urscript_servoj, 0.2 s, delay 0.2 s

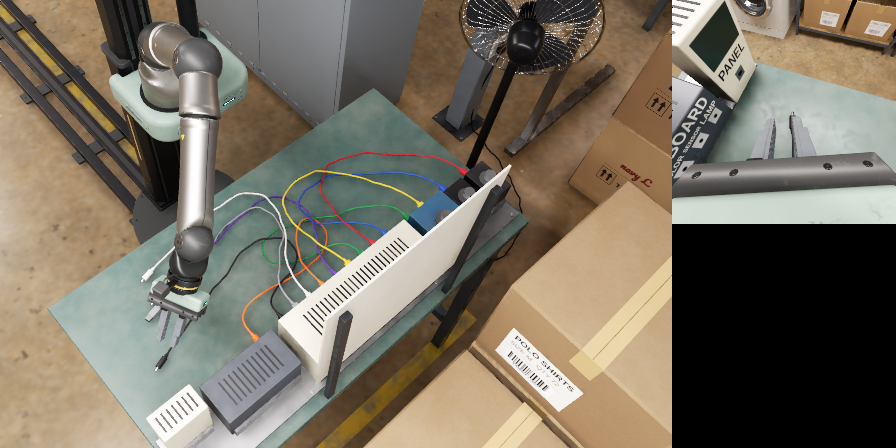R joints 12 48 -27 79 -16 23 53, 642 -430 997, 28 -61 -74, -91 -42 0, 21. Torso joints 542. Camera 1180 -584 2336, -33 39 -86, 68 73 7
servoj([0.2128, 0.8369, -0.4698, 1.3801, -0.2762, 0.4056, 0.9267])
rq_move(206)
set_torso([0.542])

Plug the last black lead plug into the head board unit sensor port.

servoj([0.2050, 0.9170, -0.5174, 1.3478, -0.2529, 0.4114, 1.0081])
